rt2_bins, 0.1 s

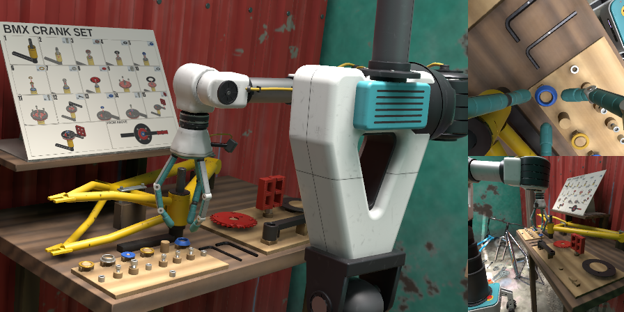R 482 -12 65, 0 -1 -100, -54 84 0, 43, tips 0 -27 199, 24 14 199, -24 14 199. Base. Camera -675 800 531, 76 -61 -22, -60 -79 11

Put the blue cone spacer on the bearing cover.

0 128 128 123 128 128 128 192 128 128 128 128 128 128 128 128 128 128 128 128
